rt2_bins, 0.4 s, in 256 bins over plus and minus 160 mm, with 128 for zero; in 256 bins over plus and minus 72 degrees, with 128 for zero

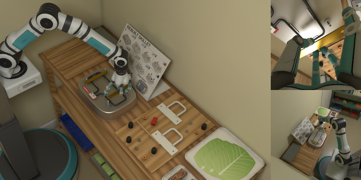R 496 -385 150, 0 0 -100, 0 -100 0, 20, tips 0 -19 147, 89 -29 145, 10 14 146, -10 14 147, -89 -29 145. Base. Camera -261 -1353 1556, 44 49 -75, 77 -63 4

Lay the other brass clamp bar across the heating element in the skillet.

0 127 125 120 128 128 128 246 128 128 128 128 128 128 128 128 128 128 128 128 128 128 128 128 128 128
